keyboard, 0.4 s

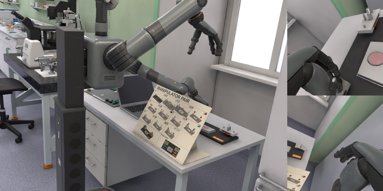R 263 183 1214, 0 100 0, 95 0 30, 96, tips 17 -13 122, 29 106 123, 6 107 125, -18 107 121. L 401 648 1676, 0 100 1, -100 0 -8, 12, tips 17 -33 123, 25 -61 124, 6 -63 123, -14 -43 56. Base. Camera 715, 2 31 95, 100 -7 0

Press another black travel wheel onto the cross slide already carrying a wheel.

L> d1 r2 w3 x12
